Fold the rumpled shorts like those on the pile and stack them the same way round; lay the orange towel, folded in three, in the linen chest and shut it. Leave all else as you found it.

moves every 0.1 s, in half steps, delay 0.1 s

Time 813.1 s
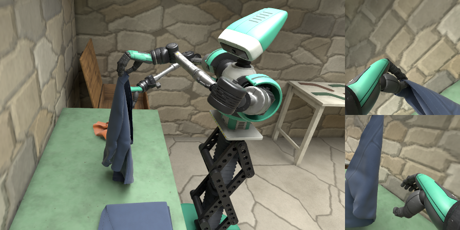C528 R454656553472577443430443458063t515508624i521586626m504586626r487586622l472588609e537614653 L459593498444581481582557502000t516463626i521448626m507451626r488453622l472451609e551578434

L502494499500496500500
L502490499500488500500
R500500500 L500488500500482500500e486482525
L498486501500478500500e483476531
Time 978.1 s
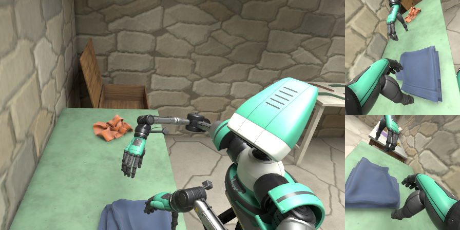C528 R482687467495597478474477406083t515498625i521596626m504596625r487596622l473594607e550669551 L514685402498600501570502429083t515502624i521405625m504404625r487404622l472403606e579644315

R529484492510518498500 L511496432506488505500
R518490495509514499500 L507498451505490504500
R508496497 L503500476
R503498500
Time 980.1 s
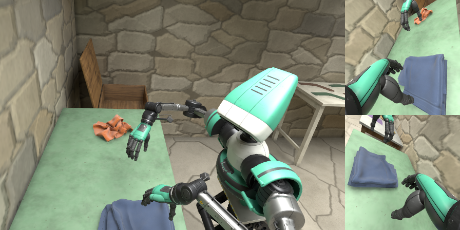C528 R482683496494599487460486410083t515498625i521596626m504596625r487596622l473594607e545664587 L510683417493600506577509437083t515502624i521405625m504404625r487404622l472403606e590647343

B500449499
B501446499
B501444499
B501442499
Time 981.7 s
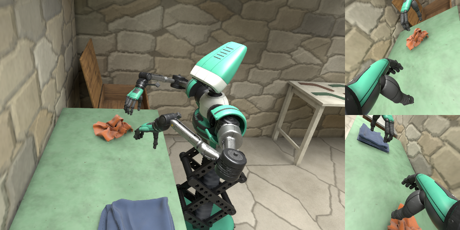C528 R462683598494599487459486410083t515498625i521596626m504596625r487596622l473594607e526664685 L489683518493600506577509436083t515502624i521405625m504404625r487404622l472403606e569647440

B500440499
B500442499
B501444499
B501446499
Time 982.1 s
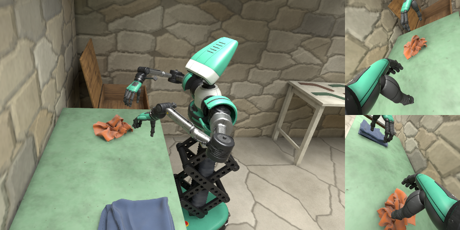C528 R457683624494599487459486410083t515498625i521596626m504596625r487596622l473594607e522664711 L484683544493600506576509436083t515502624i521405625m504404625r487404622l472403606e564647466

B500449499
B500452500
B500455499
B500458499
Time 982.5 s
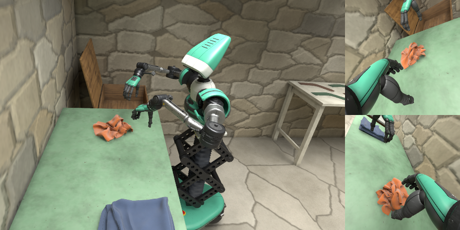C528 R452684646494599487458486410083t515498625i521596626m504596625r487596622l473594607e518664733 L479683567493600506576509436083t515502624i521405625m504404625r487404622l472403606e560647488

B500461499
B501465500
B501469500
B500473500
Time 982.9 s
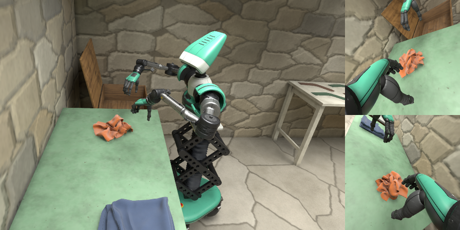C528 R449684663494599487458486410083t515498625i521596626m504596625r487596622l473594607e515664750 L476683584493600506576509436083t515502624i521405625m504404625r487404622l472403606e556647505

B500477500
B500481500
B500485499
B500489499
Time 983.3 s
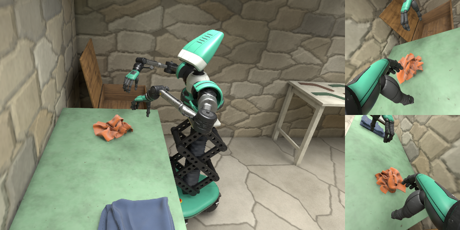C528 R447683673494599487458486410083t515498625i521596626m504596625r487596622l473594607e513664760 L474683594493600506576509436083t515502624i521405625m504404625r487404622l472403606e554647515

B500494500
hold
hold
hold
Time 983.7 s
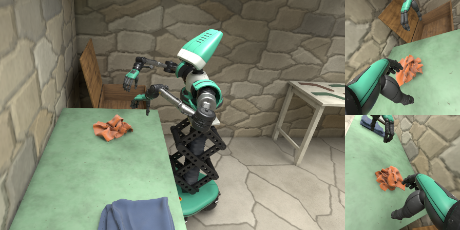C528 R447684677494599487458486410083t515498625i521596626m504596625r487596622l473594607e512664763 L473683597493600506576509436083t515502624i521405625m504404625r487404622l472403606e553647518

hold
hold
hold
hold
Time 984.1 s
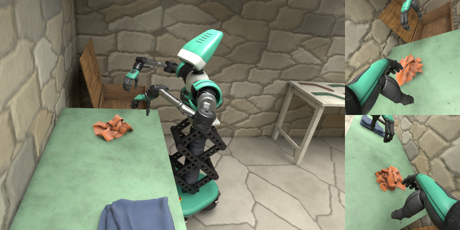C528 R447683676494599487458486410083t515498625i521596626m504596625r487596622l473594607e512664763 L474683597493600506576509436083t515502624i521405625m504404625r487404622l472403606e553647518

hold
R488500489t500503500i500497500m500496500r500497500l499495502 L488500496500498500500t500496500i500505500m500504500r500503500l500504502
R471500476502498499500t500509500i500492500m500490500r500492500l499494502 L472500495t500491500i500510500m500509500r500509500l500509503
R452504463t500511500i500489500m500488500r500489500l499494501 L453504492499496498500t500488500i500513500m500512500r500511500l500511502
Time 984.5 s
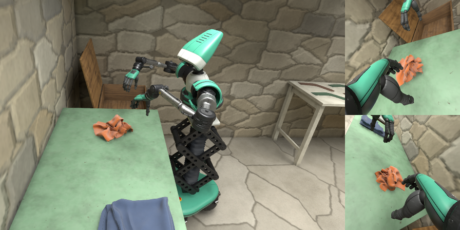C528 R446683675494599487458486410082t515498625i521595626m504595625r487595622l473593608e511665762 L473683596493600506576509436081t515502624i521406625m504405625r487404622l472404607e553647518

R438506453504496499500t500510500i500489500m500490500r500489500l500497500 L439506489499494498500t500489500i500505500m500510500r500511500l500505501
R434508448504496499500t500503500i500496500m500495500r500496500l500500499 L434510490499494498500t500496500i500505500m500505500r500505500l500502499
R437508444503496500500t500503500i500496500m500497500r500497500l499502499 L437512490499494498500t500497500m500503500r500503500l500501500
R438512446503496500500t500503500l499503498 L438514492500492500500t500496500i500505500l500502500
